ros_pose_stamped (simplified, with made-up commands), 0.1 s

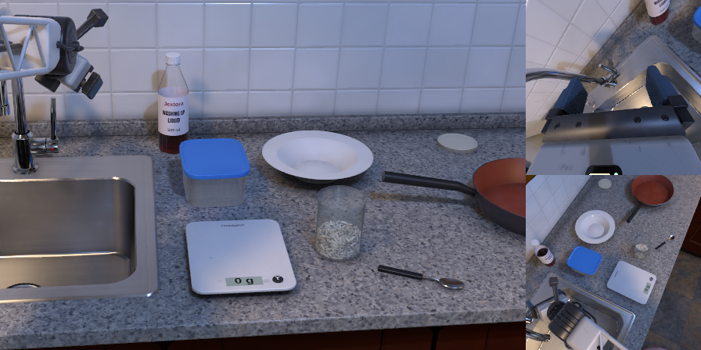R 148 759 1152, 14 82 -56, 82 -41 -40, 94. Camera 273 -687 1694, 14 88 -46, 99 -14 4
pose: {position: {x: 0.1477, y: 0.7594, z: 1.1524}, orientation: {x: -0.796, y: -0.384, z: -0.271, w: 0.382}}
gripper: {position: 0.0940}

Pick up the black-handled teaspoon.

idle: true
